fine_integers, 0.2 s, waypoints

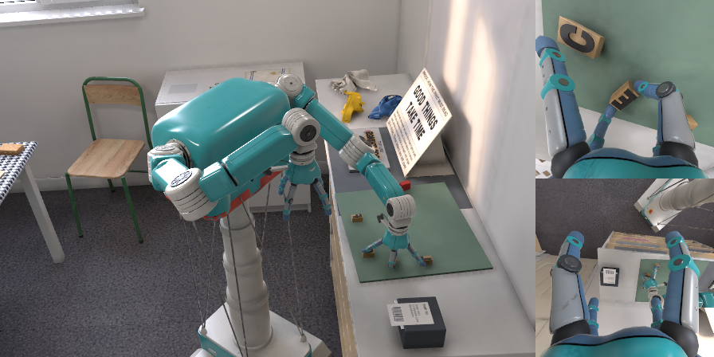R 447 -183 439, -1 0 -100, 0 100 0, 126, tips 0 -73 123, 72 0 123, 0 72 123, -72 0 123. L 541 142 30, -5 -2 -100, -33 94 0, 39, tips 0 26 124, 94 0 110, 0 -27 123, -93 0 112. Base. Camera 1110 -1042 1288, -55 60 -58, 77 63 -8
44675,-18266,43891,10,-31355,-28,12610,0,-7257,12321,7238,0,12328,0,7238,12327,-7239,0,12327,54142,14245,2984,5163,-30482,190,3907,0,2570,12359,9430,0,11030,0,-2677,12323,-9279,0,11156,0,0,0

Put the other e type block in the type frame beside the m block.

44690,-18272,43888,8,-31357,-29,12610,0,-7253,12323,7235,0,12329,0,7235,12329,-7235,0,12329,54150,14245,3014,5166,-30486,188,2037,0,1961,12360,9701,0,10768,0,-2175,12324,-9631,0,10819,-2,20,1
